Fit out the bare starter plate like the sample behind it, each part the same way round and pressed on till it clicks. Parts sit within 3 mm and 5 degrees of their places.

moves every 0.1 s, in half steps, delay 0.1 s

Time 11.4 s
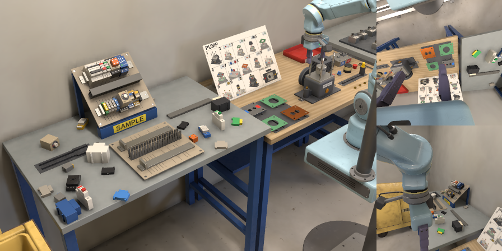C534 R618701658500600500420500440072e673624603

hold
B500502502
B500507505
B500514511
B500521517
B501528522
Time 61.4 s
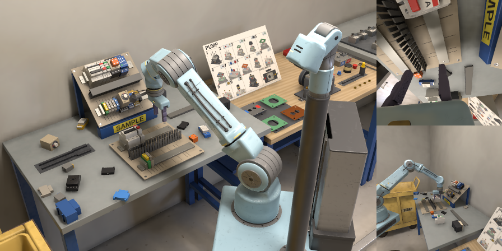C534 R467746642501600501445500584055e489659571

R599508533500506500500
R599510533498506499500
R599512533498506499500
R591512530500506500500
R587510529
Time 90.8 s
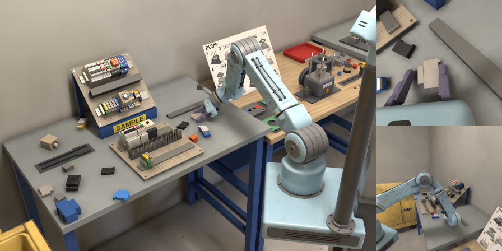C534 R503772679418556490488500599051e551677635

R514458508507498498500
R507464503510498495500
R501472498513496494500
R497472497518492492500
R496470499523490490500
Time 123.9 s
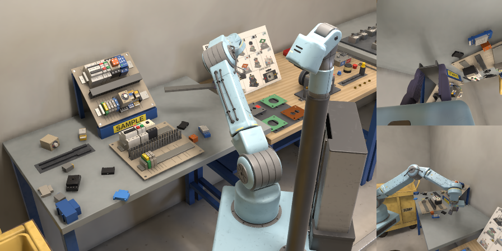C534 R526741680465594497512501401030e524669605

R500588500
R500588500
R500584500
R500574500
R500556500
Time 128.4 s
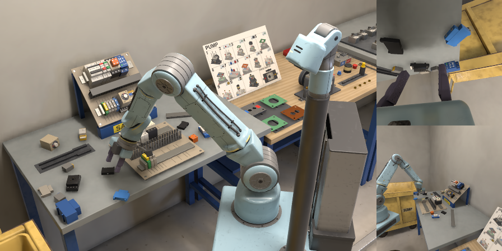C534 R429754558460588474553499415064e487647534

R446516435499494502500
R445516436499494502500
R449518438499494504500
R450516440499494504500
R449518438499494504500
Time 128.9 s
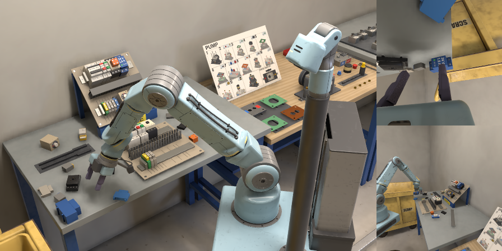C534 R414758541459586470559500419064e480652525

R453516444499494504500
R459514450
R470510465499496502500
R487504484
R496500499
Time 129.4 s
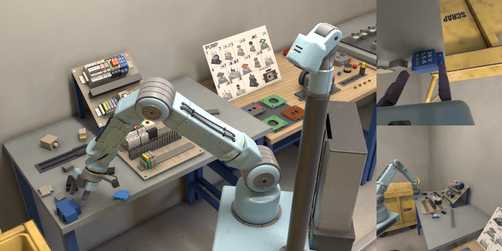C534 R404762528459585467562500422064e475658519

hold
hold
R493520497502502501500
R486538492
R485546490
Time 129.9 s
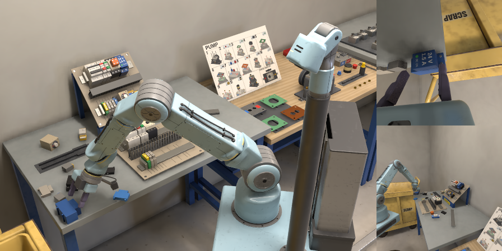C534 R403765527458585468562501421064e474659519

R489540494
R492524499
R494508504
hold
hold
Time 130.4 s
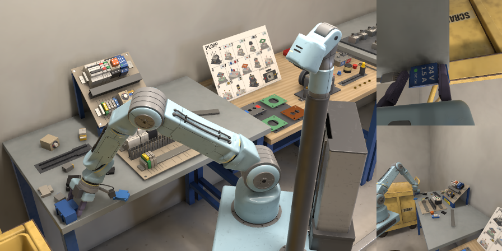C534 R400772526458585468562501421064e469665519

R500500500500500500460
R500500500500500500460
R500500500500500500460
R500500500500500500460
R500500500500500500490
R500500500500500500490
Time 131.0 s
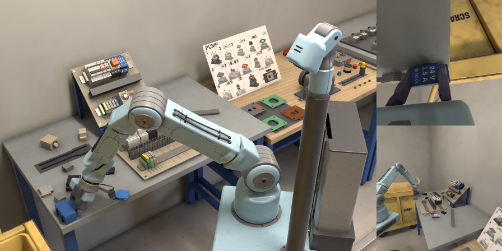C534 R400772527458585468562501421049e469665519

R500496500500500500490
R505482508503496503500
R510466519505488508500
R517464534508478512500
R522474545511472515500
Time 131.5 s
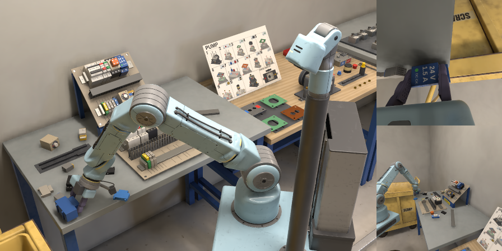C534 R401768528457585468565504424049e471662520

R524480550513470518500e514486526
R526480550513468518500
R526480550514470518500
R526480550514470518500
R524480550514470518500
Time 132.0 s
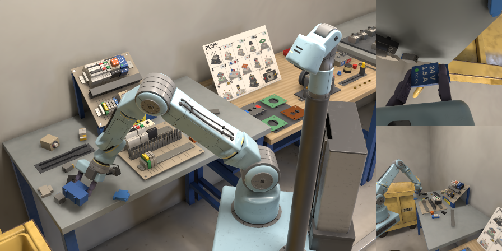C534 R408762542454582466581524447049e475658528

R524482550515470516500
R526482550515470516500
R526480550516470519500
R526480550516470519500
R525482548516472519500
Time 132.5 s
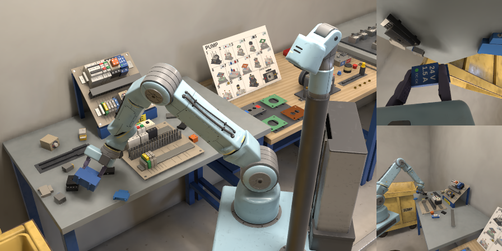C534 R415757556450579464587544476049e479654536

R524482550514472518500
R525482552516472519500
R525482552516472519500
R527480549516472519500
R526480550516472519500
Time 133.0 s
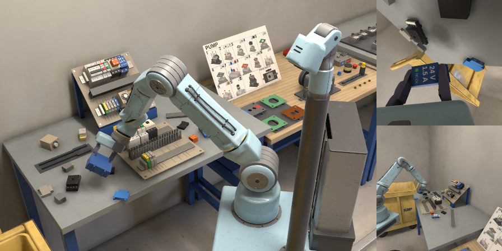C534 R421752569447576461580560508049e482653545

R526480550518472520500e509500527
R526482550518472520500
R524482550518474520500
R526480550517474522500
R524480550517474522500
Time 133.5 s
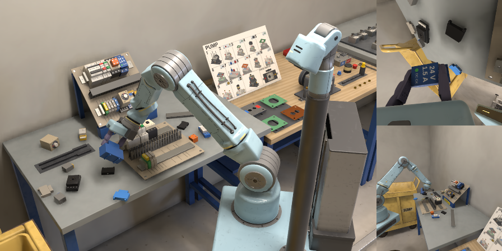C534 R429746585444572459559570540049e487652554

R524482550518474520500
R526482550518474520500
R526482550518474520500
R526480550520474520500
R524482550520476520500
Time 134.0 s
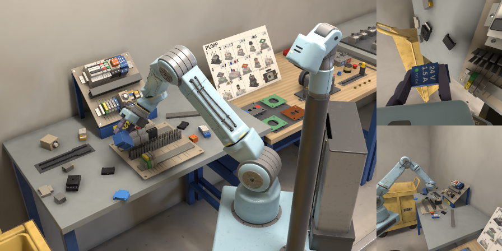C534 R435741597441568457535570562049e490653562

R524482550518476520500
R526482550518476520500
R526482550519476522500
R525480548519476522500
R524480550520476520500
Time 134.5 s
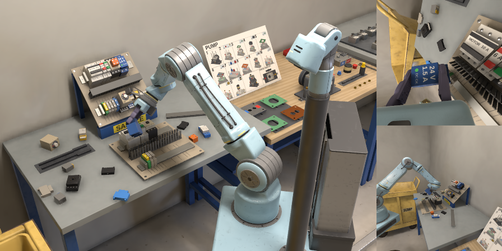C534 R442736611438564455505560579049e494655571

R526480550522476521500
R526482550521478523500
R526482550521478523500
R526482550522478521500
R526482550522478521500
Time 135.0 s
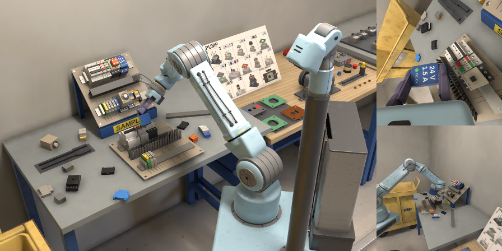C534 R449731625435560453475542587049e500658581

R524486550519480522500
R525496552521478523500
R526512550522480521500
R522540543520482520500e502544539
R520564538517486517500
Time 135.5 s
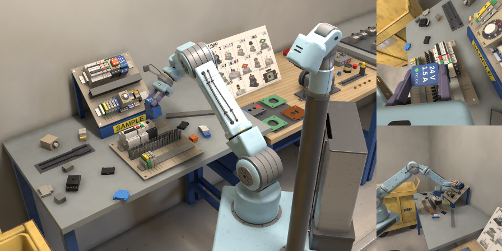C534 R456730639433556451451516586049e505664592

R513580528512490513500
R509584521508492507500
R501574509505496504500
R496558500503498503500
R497530497
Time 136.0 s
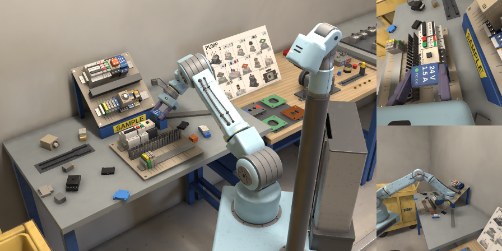C534 R459750645432554450442501581049e503679602

R498510499
hold
hold
R496502499
R493506495502500501500
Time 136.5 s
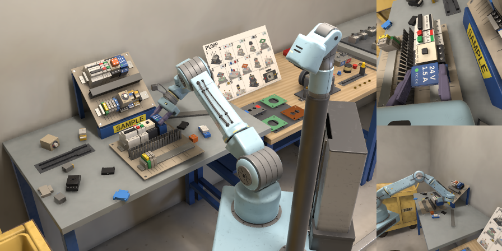C534 R458754645432554450441500581049e502681602

R493510495
R496512499
R498514499
R496522499
R493532495
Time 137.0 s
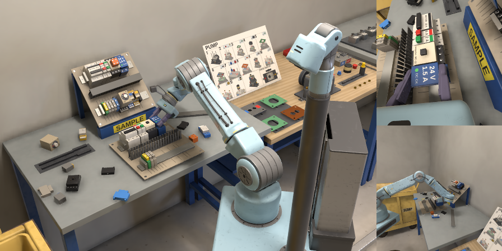C534 R457756644432554450441500581049e501682602

R491540495
R491538495
R493530495
R496514499504502500500
R502500501
